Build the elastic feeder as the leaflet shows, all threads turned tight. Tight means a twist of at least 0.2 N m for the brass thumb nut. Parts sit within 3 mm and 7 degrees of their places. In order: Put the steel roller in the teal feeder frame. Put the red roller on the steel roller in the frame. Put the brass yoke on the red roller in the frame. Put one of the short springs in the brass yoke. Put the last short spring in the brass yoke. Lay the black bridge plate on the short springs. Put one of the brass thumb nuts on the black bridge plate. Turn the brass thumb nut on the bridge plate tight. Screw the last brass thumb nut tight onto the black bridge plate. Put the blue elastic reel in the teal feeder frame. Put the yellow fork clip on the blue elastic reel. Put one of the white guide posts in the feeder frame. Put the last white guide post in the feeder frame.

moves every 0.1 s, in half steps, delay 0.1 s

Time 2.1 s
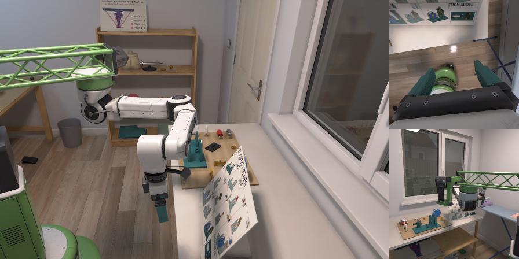C528 R482664409511599503514502401094e491611489

B501488500
hold
hold
hold
hold
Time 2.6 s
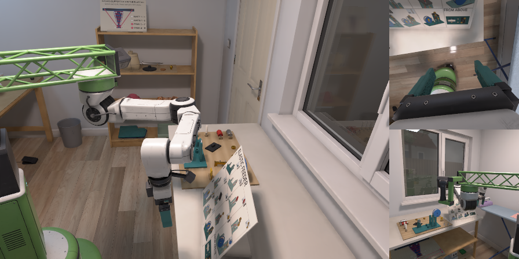C528 R485664405511599503514502401094e495611484

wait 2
R500498500
R501494499499498501500
R503488497496498502500
R504480496494496500500
R505470494493494502500e502502507
R508460494490490505500e504506511
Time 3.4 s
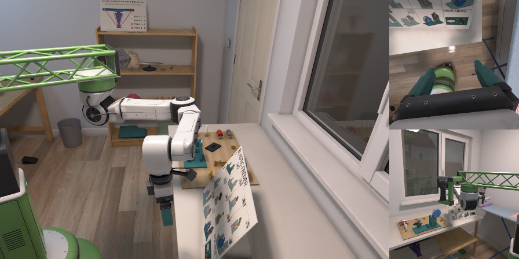C528 R485661405510600501516499401094e495610485

R510452495488488505500e504502514
R512444495485488505500e504498517
R515436498483488507500e506502521
R518428500481484510500e506502521
R521420503479482511500e504498522
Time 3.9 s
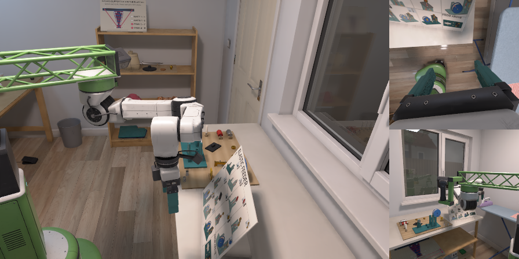C528 R488648404505599490526489404094e496611489

R525412511478482510500e504498525
R529404518477480511500e505498531
R531400525475480513500e505500531
R533398535474480514500e505504537
R535392545471478515500e505506537
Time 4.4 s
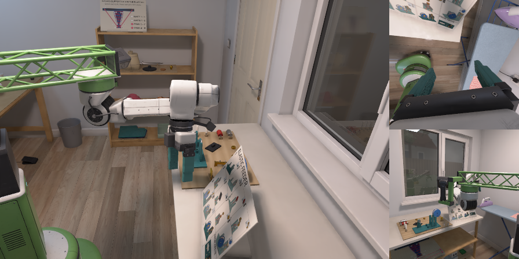C528 R496624407498595469545474415094e497610496

R538390557470478516500e505504537
R540390567469478518500e504504541
R540392581467478519500e503504548
R540394594467478519500e501506547
R538398605466480521500e501506544
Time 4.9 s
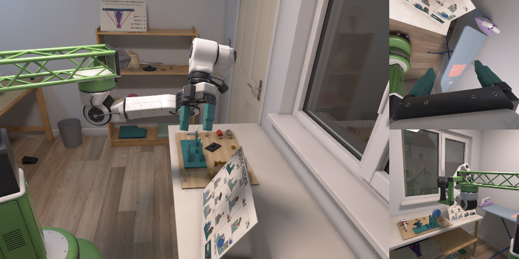C528 R506594424493582443566461436094e499611507

R535402614466482521500e499508547
R531406618463486515500e498506544
R521408615459498501500e498506536
R514408608455508484500e498504530
R509412607453512472500e499502523
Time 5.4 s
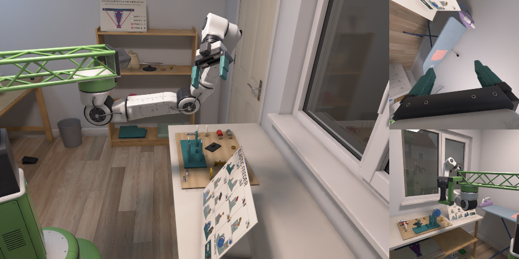C528 R515568454491556418578453460094e499613519

R508420611453512469500e498502520
R507430616454510467500e497504521
R505440619454506467500e497506524
R502450622454504467500e497510524
R502460622457502467500e497508519
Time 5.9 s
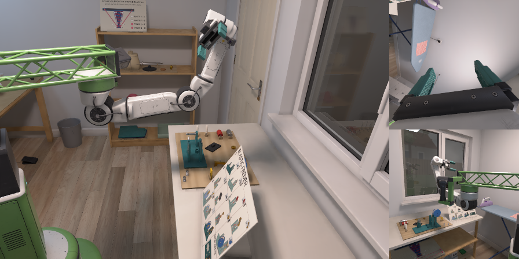C528 R517548485493519402558421481094e498614525

R500470620458500469500e497510516
R499478616460498470500e497510516
R497488612461496471500e497514519
R495494608463494473500e497514516
R495500602464494474500e498510511
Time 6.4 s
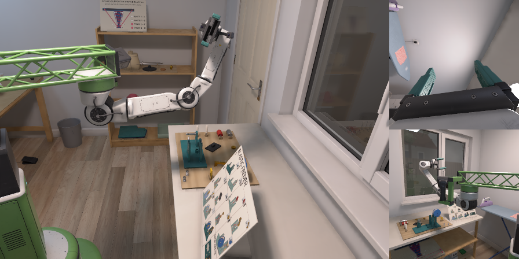C528 R518541517494482402533407515094e497617531

R494506594469494475500e498506511
R494510585472492478500e498506511
R495512578473492482500e498508511
R494514570475492483500e498512509
R494514561478492483500e499506507
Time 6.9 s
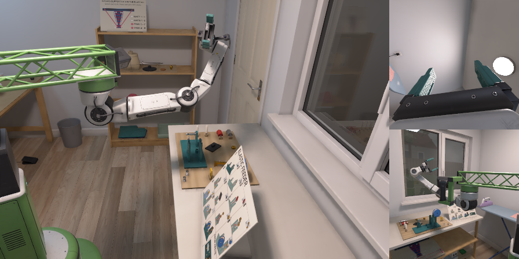C528 R517543543493455411511411544094e496619534

R496514553481492486500e499506507
R496512544485494490500e498506506
R497514537488496492500e498506506
R496508526490496494500e500502500
R497506516493498496500
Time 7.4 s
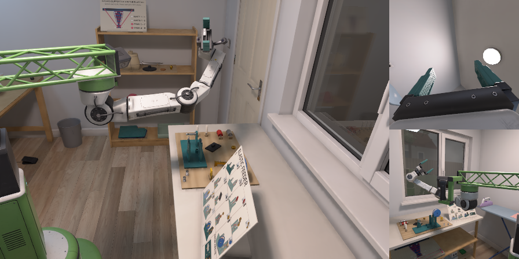C528 R516547556492442419498419558094e496621536

R499502507
R500500503
hold
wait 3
R500498500499500499500
R500494503494500500500
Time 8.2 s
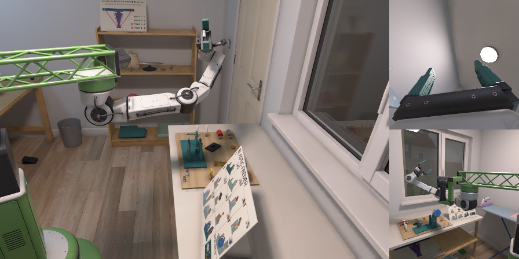C528 R516548559492439421496421561094e496621536

R503488505490500502500
R505484510486500504500
R508480512479502506500
R510476516475504507500e506512478
R511474523469504508500e507512474
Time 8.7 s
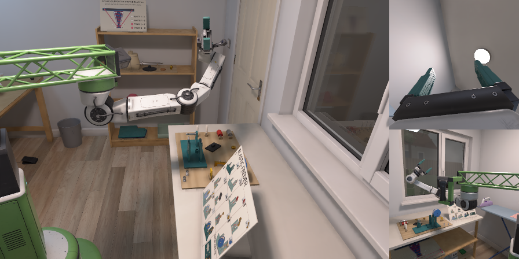C528 R517544561493431428498428569094e497621533

R509474532466506508500e507510471
R511476536461508508500e508510461
R513480546457510510500e507512458
R513486552454512510500
R514492560450514512500e506512454
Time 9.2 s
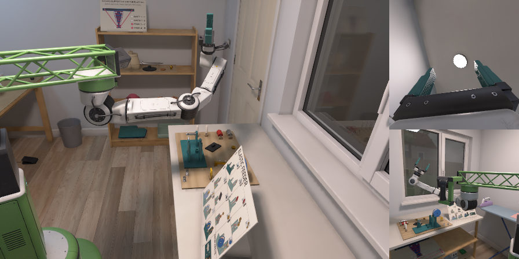C528 R520538570496411455508455589094e498624525

R517502566445516510500e504520450
R519516573443518511500e504516447
R519530575441520509500e502514446
R520548577437522508500e501518442
R522560575435522507500e497514436
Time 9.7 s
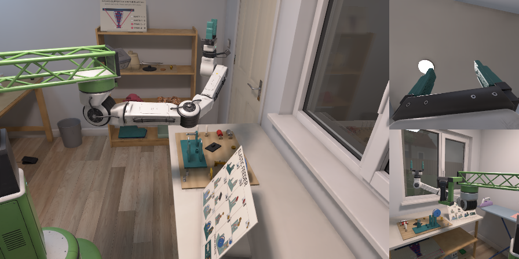C528 R525541588503400503525504597094e499628512

R524582572434524508500e496518438
R524596567434526506500e495516442
R525612559432526504500e492516440
R526622547431524503500e489514437
R525634535432524501500e488514441
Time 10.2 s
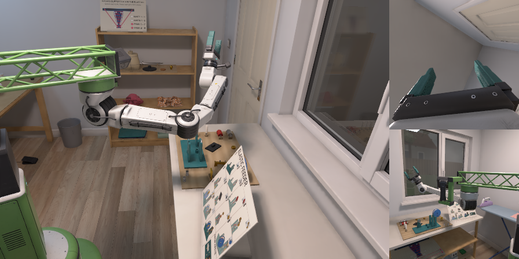C528 R531563606517419557543558569094e498633497

R524640521433524500500e487512446
R520646510435520501500e484514443
R517648496435518501500
R515646484436518500500
R511640472440516498500
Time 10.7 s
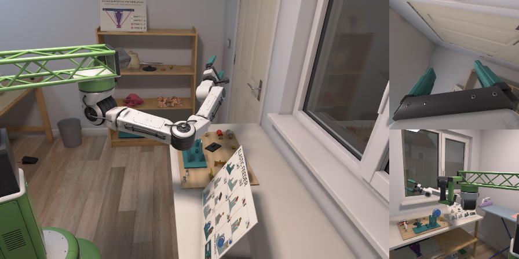C528 R537601611533465588551585515094e494637482

R506634463445514499500
R502626456446512501500
R500618452451510502500e482510466
R497606449453510501500e482512469
R494594449459508501500e482510469
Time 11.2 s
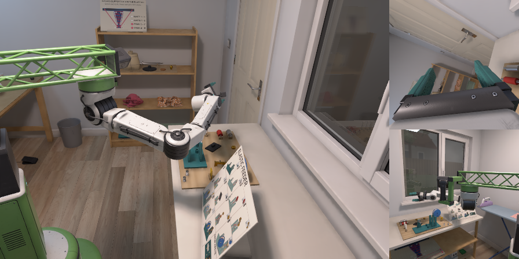C528 R539637601544511589550579465094e489640470

R493580451463506499500e486502474
R493570454467504501500e487502478
R495558458472504502500e489502482
R494546465479504503500e491502486
R494534473483502501500e492504488
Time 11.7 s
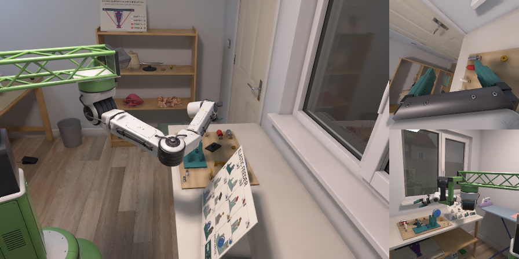C528 R537658588549539578547564439094e484643463

R495522482489500501500
R498512490493500502500
hold
hold
R500502503499502499500
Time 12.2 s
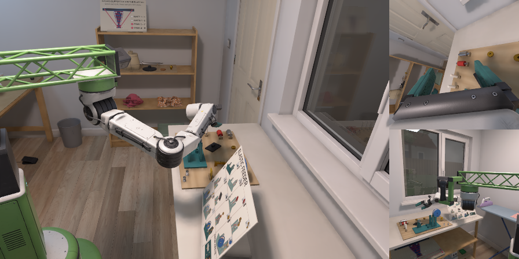C528 R536664583549547574545558433094e483643461

R510510516493506499500
R523522534487508499500
R536538553479514497500
R545548564471518496500
R550550573469520496500e549476626
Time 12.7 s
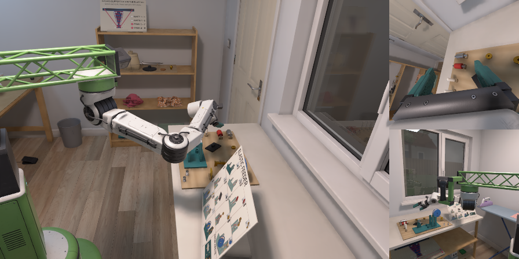C528 R541669590554553566541551425094e489642471

R551552575467522498500e541474635
R550552573467522498500e530476644
R550552573466522496500
R551550572467520495500
R548552572469520496500
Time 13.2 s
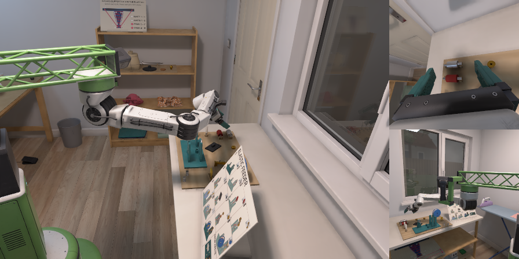C528 R555683609565567536526525407094e498637507

R545548564471520496500
R535546555474516496500
R520544531481510497500
R508540509491506498500
R501526499
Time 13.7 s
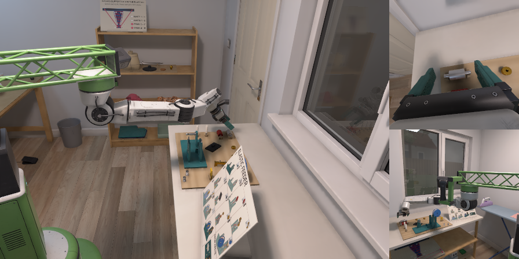C528 R565696625570571509512501401094e492637544

R500512500500500500500
R500504500
hold
hold
R500500500
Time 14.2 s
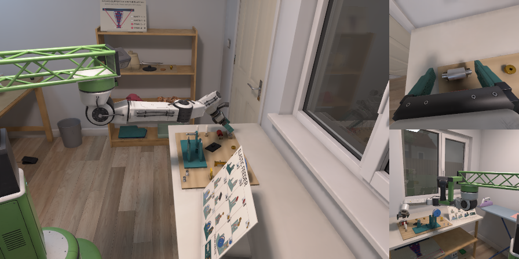C528 R565700624570571508511500401094e491639546

hold
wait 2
R499518499
R500536497500498500500
R503544497
R507540498
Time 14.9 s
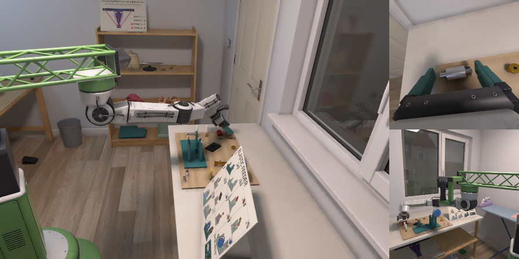C528 R565705624570571508512500401094e490641546

R506532502
R504524501
hold
R501502499
hold
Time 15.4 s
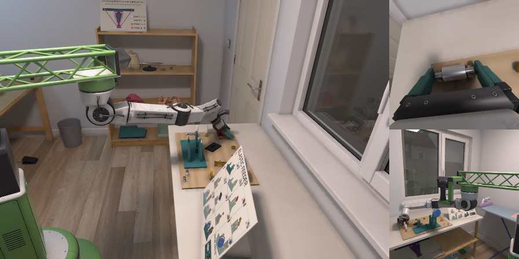C528 R567711624570571508512500401094e488645549

R500500500500500500485
hold
hold
hold
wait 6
R500478500500498500500
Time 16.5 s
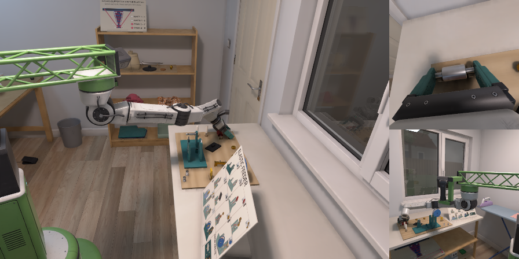C528 R567712624570571508512500401088e488645549

R499454499500496500500
R497430495500486500500
R487424488501476499500
R474432469501468499500
R459448450501462499500
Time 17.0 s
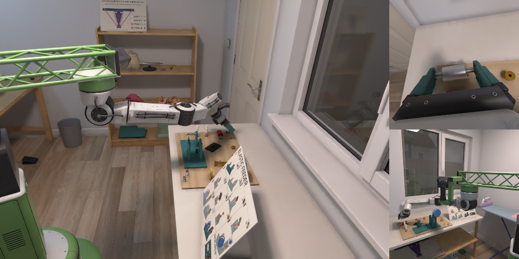C528 R565697622569570518525500403088e493639539

R451462438501460499500
R448470435503460500500
R446474434503462500500
R445474433503462500500
R443474431501460499500
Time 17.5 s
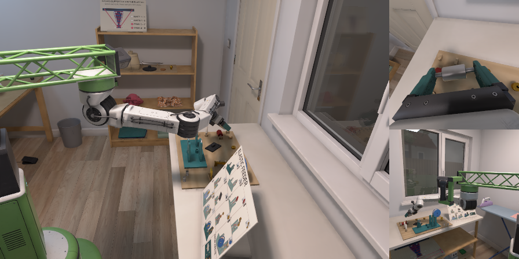C528 R551689606559569542557501418088e498636505

R443472431501460499500e480476386
R443472431503460500500
R443474431503460500500
R443474431503460500500
R443472431503460497500
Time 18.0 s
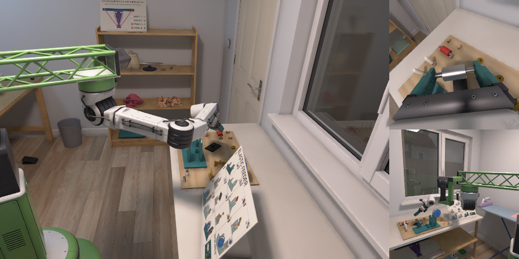C528 R536682588541568561582502443088e492631475

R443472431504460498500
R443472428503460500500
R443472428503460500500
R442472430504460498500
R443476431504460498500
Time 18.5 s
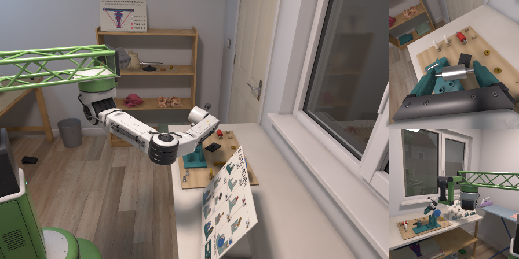C528 R520675569517566573597501476088e479634452

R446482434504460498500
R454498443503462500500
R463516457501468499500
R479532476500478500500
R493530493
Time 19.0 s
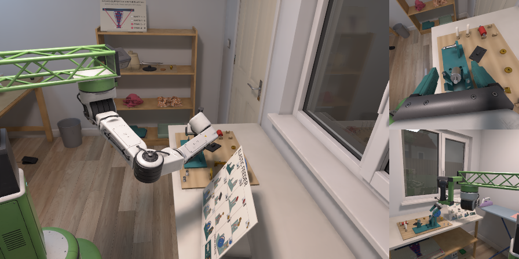C528 R508675555494564576600499508079e466645442

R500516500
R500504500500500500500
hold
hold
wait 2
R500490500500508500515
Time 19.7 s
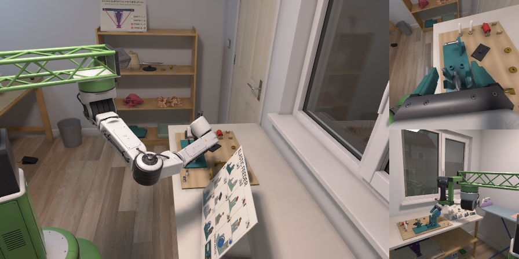C528 R508678554492564576599500511079e465648442

R499480499500516500500
R499470499497526500500
R499468499497532500500
R499474499497536500500
R499482499497536500500
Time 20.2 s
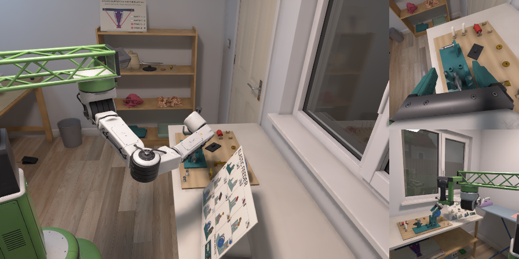C528 R508673554505566575600500493089e463641439

R499490499499536501500
R497496497499538501500
R496500499499538501500
R496500499499536501500
R497500497499536501500
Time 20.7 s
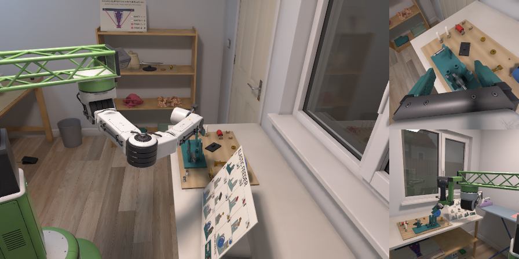C528 R507670554530567568592500460094e463623436

R497500497499536501500
R497500497499538501500
R498504496499538501500
R498510496499538501500
R498516496497538500500
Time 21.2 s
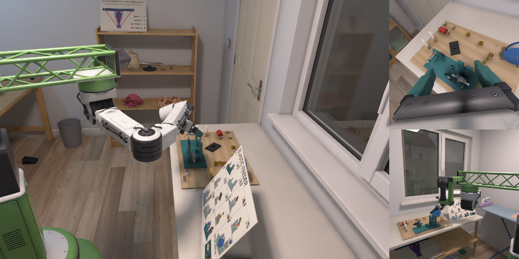C528 R506671553550568554573500432094e467623440

R498524496497538500500
R498532496499538501500
R498538496499538501500e540540549
R498540496499538501500
R498548496500536500500
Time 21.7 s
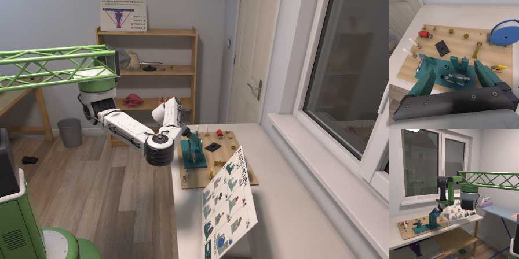C528 R506678552564569533546500411094e477633450

R498560496499534501500
R498572496499526501500
R500576497500518500500
R501564499500510500500e497538513
R500546500
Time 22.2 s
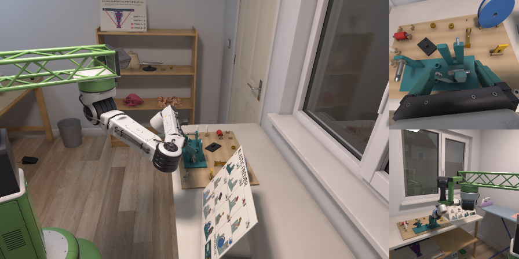C528 R506695551570569515520500402094e481649460

R500522500
hold
hold
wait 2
R503510500
R507520501
